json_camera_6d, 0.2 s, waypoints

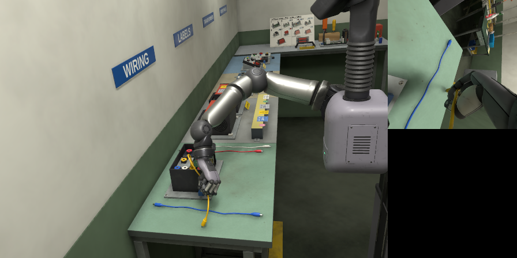R 32 208 1025, -35 90 26, 64 43 -63, 0, tips 14 34 90, 16 41 91, 5 38 53, -8 36 47. Base. Camera 1523, -12 -91 -40
{"arm": {"position": [0.032, 0.208, 1.025], "rotation": [0.681, 0.058, 0.730, 0.641, 0.434, -0.633], "gripper": 0.000, "thumb": [0.014, 0.034, 0.090], "index": [0.016, 0.041, 0.091], "middle": [0.005, 0.038, 0.053], "ring": [-0.008, 0.036, 0.047]}, "base": [0.000, 0.000, 0.000]}

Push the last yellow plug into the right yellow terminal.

{"arm": {"position": [0.019, 0.221, 1.040], "rotation": [0.729, 0.049, 0.683, 0.605, 0.419, -0.677], "gripper": 0.000, "thumb": [0.016, 0.045, 0.084], "index": [0.018, 0.031, 0.084], "middle": [0.005, 0.038, 0.053], "ring": [-0.008, 0.036, 0.047]}, "base": [0.000, 0.000, 0.000]}
